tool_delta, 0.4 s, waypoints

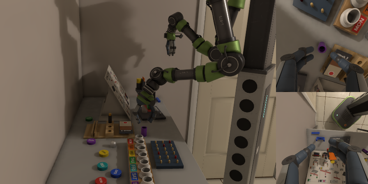R 223 211 1692, 0 100 0, 24 0 -97, 35, tips 0 -27 145, 12 25 146, -12 26 147. L 45 489 1163, 0 100 0, -92 0 -38, 43, tips 0 31 146, 12 -29 146, -12 -29 146. Base. Camera 578, 1 28 96, 100 -2 0

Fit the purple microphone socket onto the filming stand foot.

R500500500500500500499t500500500i500499500m500500500 L499501545500500501501t500500500i500500500m500500500 B500500500
